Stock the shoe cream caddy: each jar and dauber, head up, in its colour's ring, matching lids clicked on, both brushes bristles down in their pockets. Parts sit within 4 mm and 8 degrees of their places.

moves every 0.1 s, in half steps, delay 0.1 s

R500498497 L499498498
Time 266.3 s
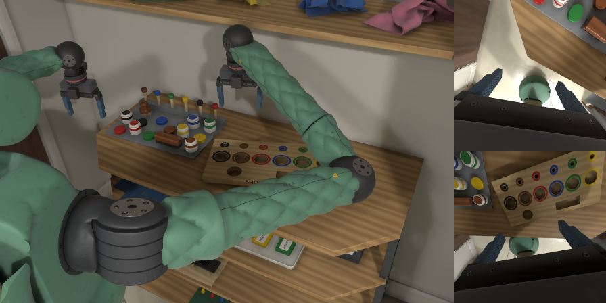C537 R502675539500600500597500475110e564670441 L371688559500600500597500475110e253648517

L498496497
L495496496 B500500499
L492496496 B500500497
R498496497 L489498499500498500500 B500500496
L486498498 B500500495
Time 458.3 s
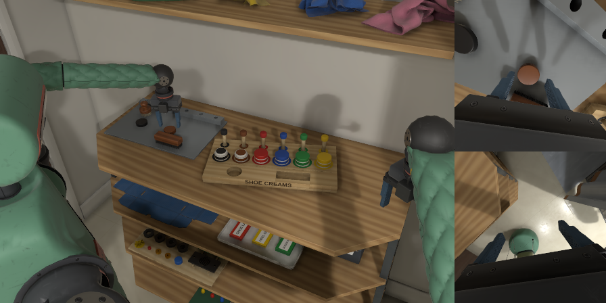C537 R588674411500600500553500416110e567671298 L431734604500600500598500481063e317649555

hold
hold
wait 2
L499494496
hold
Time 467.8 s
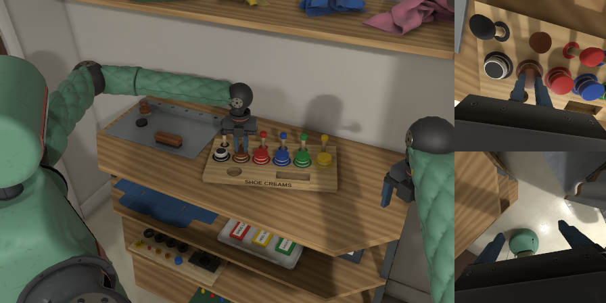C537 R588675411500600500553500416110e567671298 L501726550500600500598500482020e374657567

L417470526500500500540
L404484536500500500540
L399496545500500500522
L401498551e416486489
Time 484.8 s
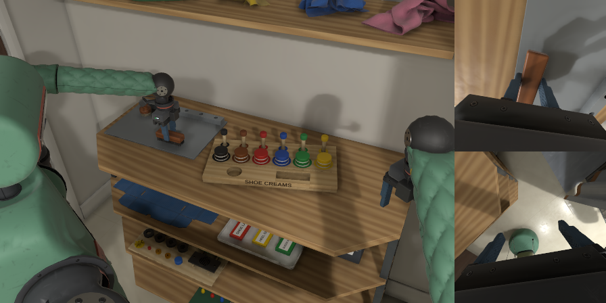C537 R588674411500600500553500416110e567671298 L437727578500600500548500588035e315649555

L555474450500540500500
L549478455500540500500
L547478459500538500500
L545478463500538500500
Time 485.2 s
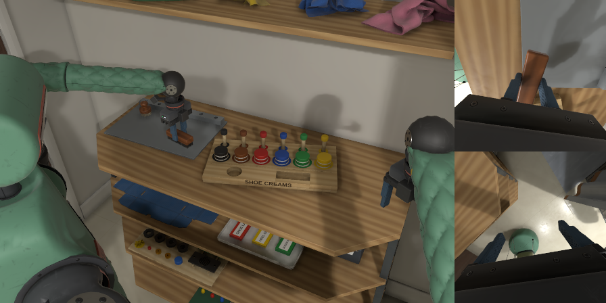C537 R588675411500600500554500416110e567671298 L448722568500600500570500571035e323649558

L544480466500540500500
L544482469500540500500
L542482470500538500500
L541482471500538500500
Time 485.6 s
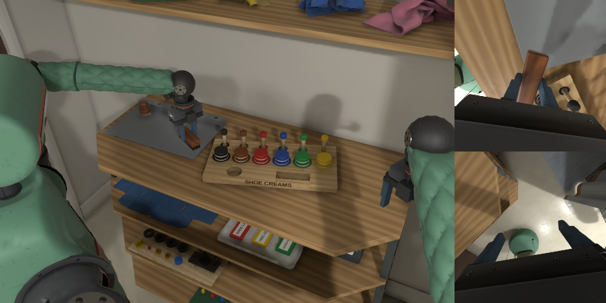C537 R588675411500600500553500416110e567671298 L457719562500600500587500549035e332651561

L539482472500540500500
L540482474500540500500
L539484475500538500500e554502514
L540486477500538500500e551500514
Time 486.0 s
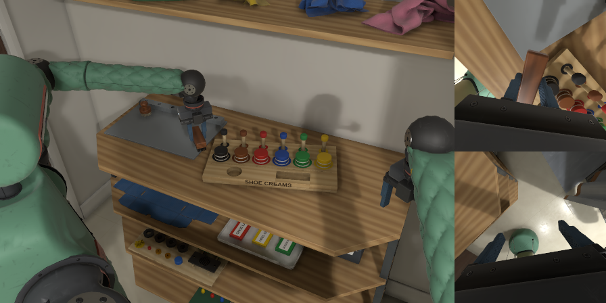C537 R588675411500600500553500416110e567671298 L465716557500600500597500523035e340651563

L540490477500540500500e553504512
L538492478500540500500e554506511
L538494478500540500500
L538494478502538499500
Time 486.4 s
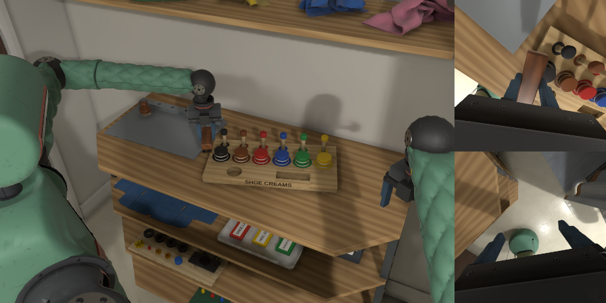C537 R588675411500600500553500416110e567671298 L474715552500600500600500495035e349651565

L538496478502538499500
L538496478500540500500
L538496481500540500500
L538496481500540500500
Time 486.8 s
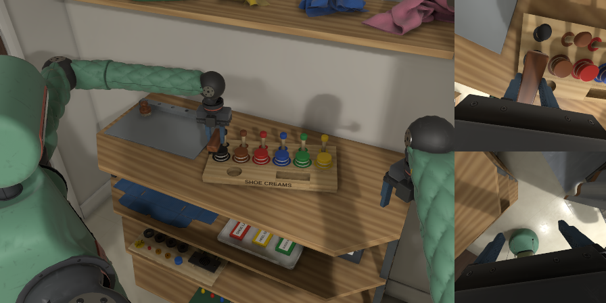C537 R588675411500600500553500416110e567671298 L482715549500600500595500468035e357653566

L538496481500538500500
L540496479500538500500e556502504
L540496479502538499500
L541496481502540499500
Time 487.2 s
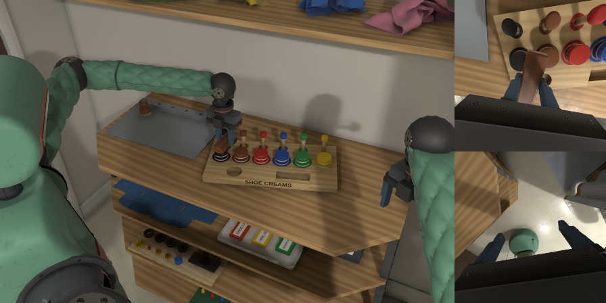C537 R588674411500600500553500416110e567671298 L490715545500600500582500443035e366653567

L541496481500540500500
L541496481500540500500
L543498480500538500500
L543498480500538500500
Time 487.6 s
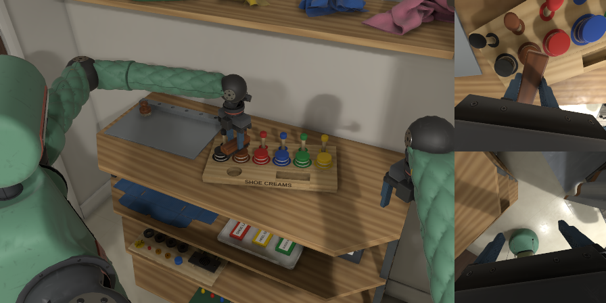C537 R588675411500600500553500416110e567671298 L498715542500600500563500422035e375654567

L543498480500540500500e559502498
L544498479502540499500
L547498479502540499500
L547498479500538500500
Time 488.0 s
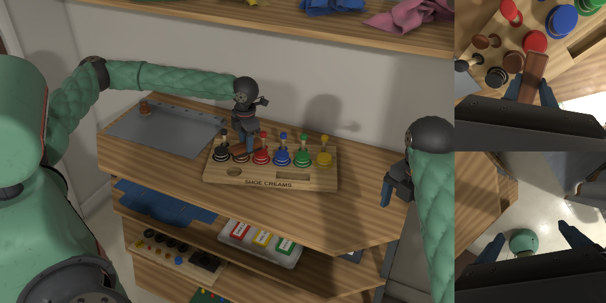C537 R588675411500600500554500416110e567671298 L508716537500600501539500408035e386654567

L547498479500538500500
L548498478500538500500
L553500474502540499500
L556502474502540499500e575506485
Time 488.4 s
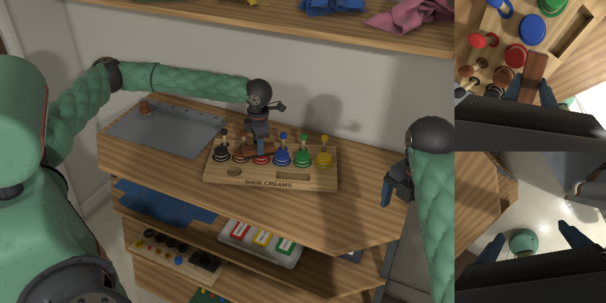C537 R588675411500600500553500416110e567671298 L518716533500600500512500401035e397655565

L561506471500540500500e578504483
L568512467500538500500e587506478
L576524461500526500500
L582534459502512499500
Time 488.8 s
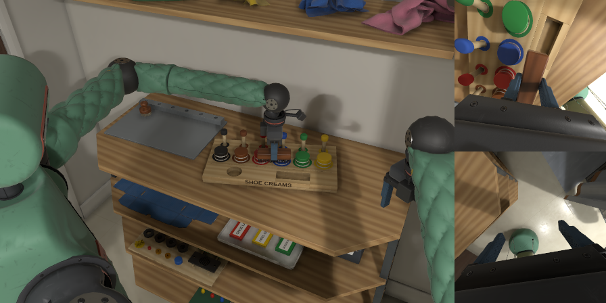C537 R588675411500600500553500416110e567671298 L531719527500600500485500401035e412656561

L566540464
L538540478500502497500
L512524493
hold
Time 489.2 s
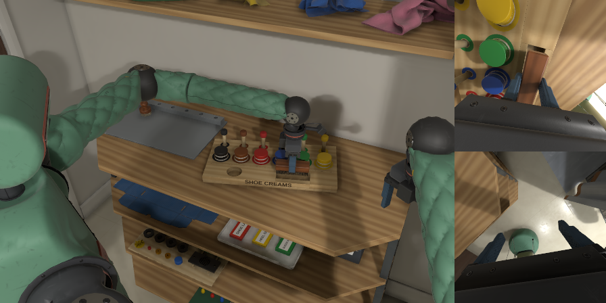C537 R588675411500600500554500416110e567671298 L543727521500600501481501402035e421660557

L497496500500500500500
hold
hold
L497502502
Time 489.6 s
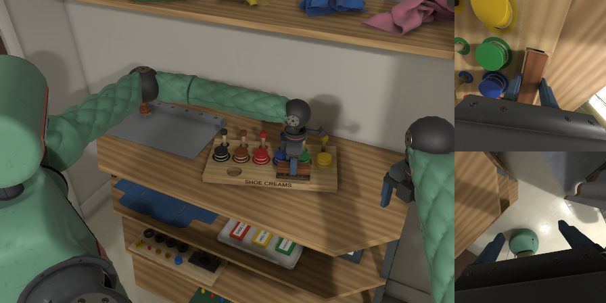C537 R588675411500600500553500415110e567671298 L543727521500600501481501402035e422660557

L496506505500502500500
L495508504
L497508500
L497510500
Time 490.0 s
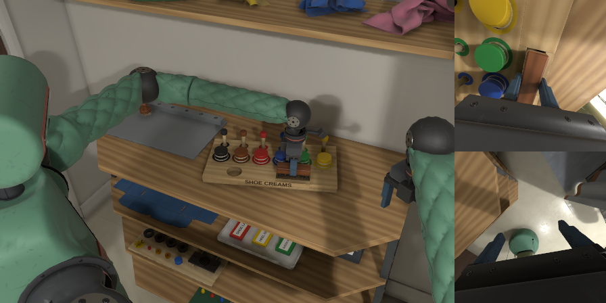C537 R588675411500600500553500416110e567671298 L543729522500600501480501402035e422661557

L498510501
L498508501
L499508498
L499508498
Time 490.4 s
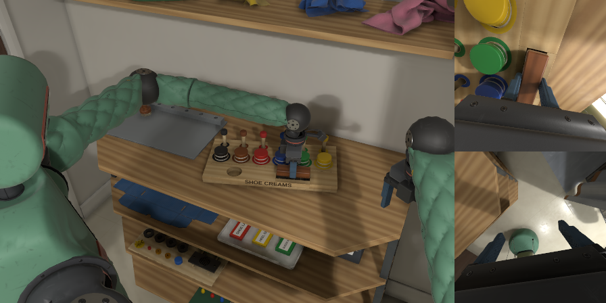C537 R588675411500600500553500416110e567671298 L543732522500600501480501402035e422662557

L497508500
L497506500500500500510
hold
hold
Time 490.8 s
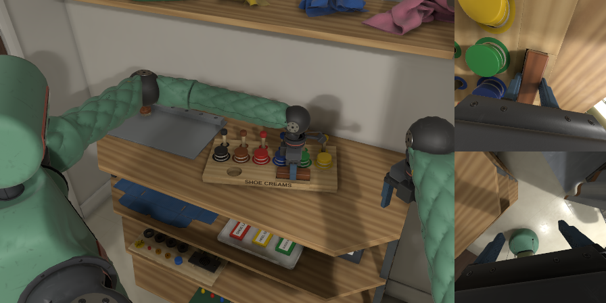C537 R588675411500600500554500416110e567671298 L543734522501600501480501402043e422663557

hold
hold
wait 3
L495498504
Le514502495
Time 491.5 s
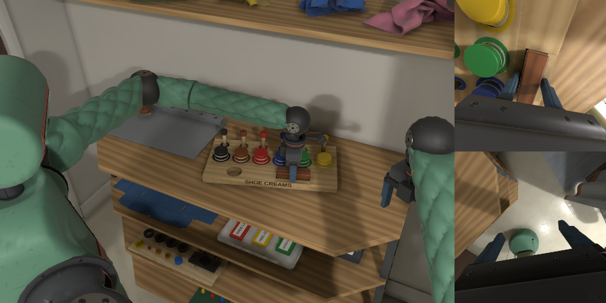C537 R588675411500600500554500416110e567671298 L543734522500600501480501402045e422663557

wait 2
L497498500
hold
L497492500
L497484500
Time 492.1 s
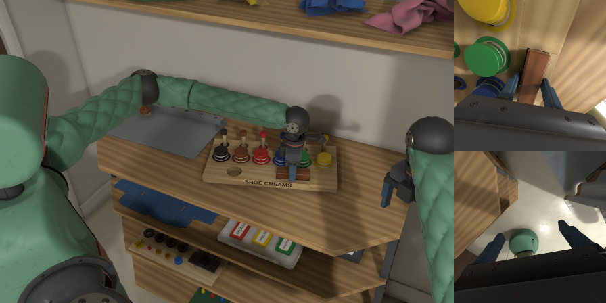C537 R588675411500600500554500416110e567671298 L543734522500600501480501402045e422663557

L497474500
L496468501
L483456513
L464446528
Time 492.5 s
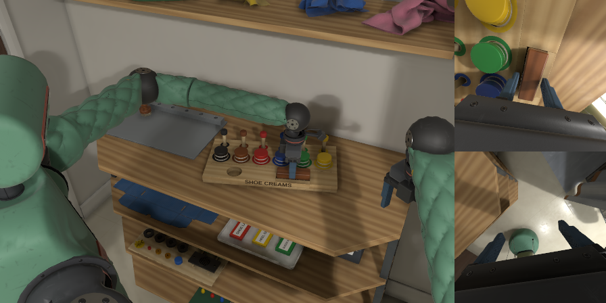C537 R588675411500600500554500416110e567670298 L543729522500600501480501402045e420660558

L440448549500494500500e447478520
L422458563500486500500e430480524
L413466570500480500500e417488524
L414470569499476498500e419492520
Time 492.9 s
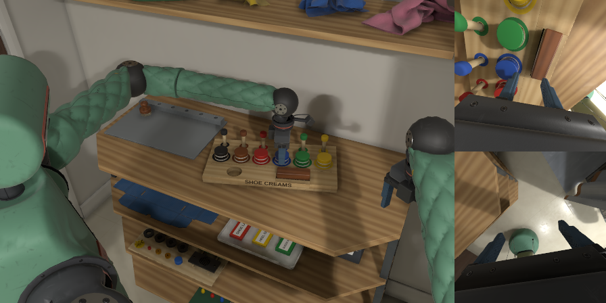C537 R588675411500600500554500416110e567670297 L530720533500600501486501401045e404655563

L413470570498472501500e419488517
L414472569498472501500e421492513
L414472569500470500500e422492510
L413476570500468500500e422492507
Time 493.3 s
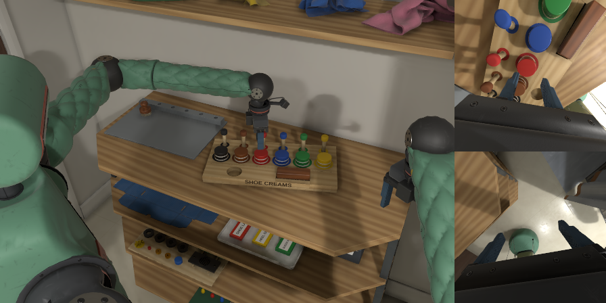C537 R588675411500600500553500415110e567670298 L513714547501600500506500400045e384652567

L414484569500466500500e427498503
L413488570500464500500e427498501
L411494568500464500500e430498498
L409494573500462500500e424496496
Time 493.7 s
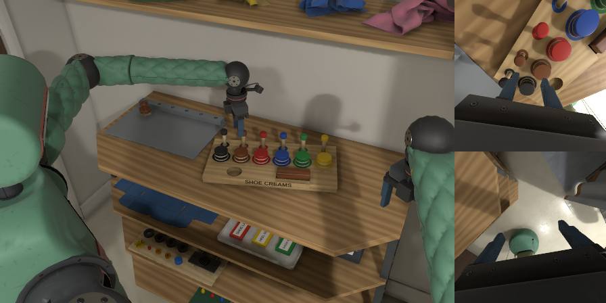C537 R588674411500600500553500416110e567671298 L495712562501600500530500405045e365651567

L413496570500462500500e430498494
L414496569500462500500e438498492
L413498570501460502500e437496491
L411500568500460500500
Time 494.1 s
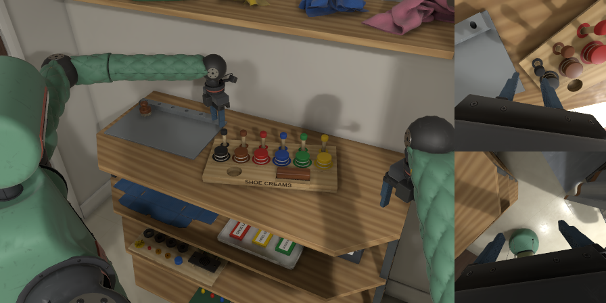C537 R588674411500600500553500416110e567670298 L477712577501600500554500416045e348649565

L411504568500462500500
L411502571500462500500
L413504570501462502500
L413506570500462500500
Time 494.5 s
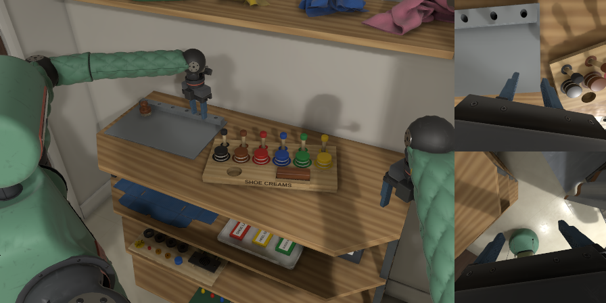C537 R588674411500600500553500416110e567671298 L459713592501600500575499434045e334649562

L413506570500464500500
L411506568500466500500
L411508568501468502500
L413508570500468500500
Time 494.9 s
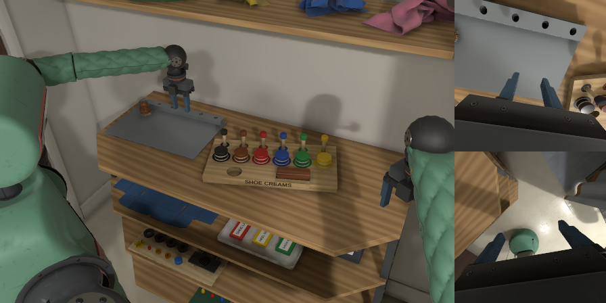C537 R588674411500600500553500416110e567671298 L441715607501600500589499455045e322648558

L414508569500472500500
L413508567500474500500
L411508568501476502500
L414508569501480502500
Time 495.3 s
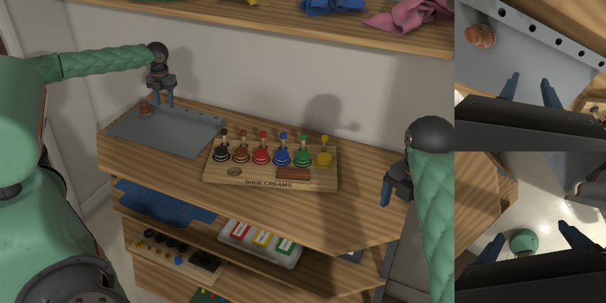C537 R588674411500600500553500416110e567671298 L423718622501600499597499474045e315647554

L414508569
L417508566502496499500
L430512554
L448516538
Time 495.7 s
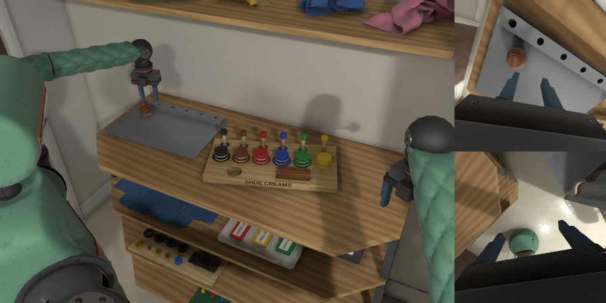C537 R588675411500600500553500416110e567671298 L406720636501600500598499481045e311647553

L475510517
hold
hold
L500496497
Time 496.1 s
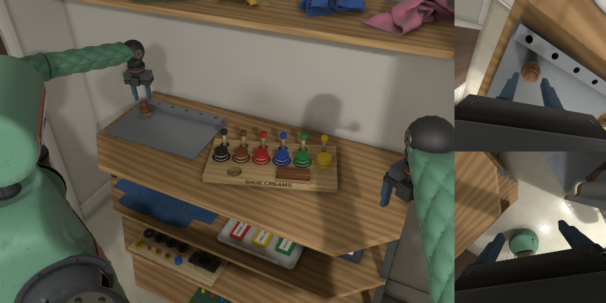C537 R588675411500600500553500416110e567671298 L402723640501600500598499481045e310647552

hold
L500504497
L502514493
L502524493
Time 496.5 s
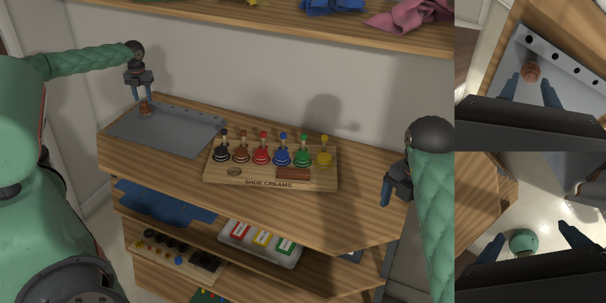C537 R588674411500600500554500416110e567671298 L402724640501600500598499481045e311647552

L502526496
L500522497
L499512498
L499504498
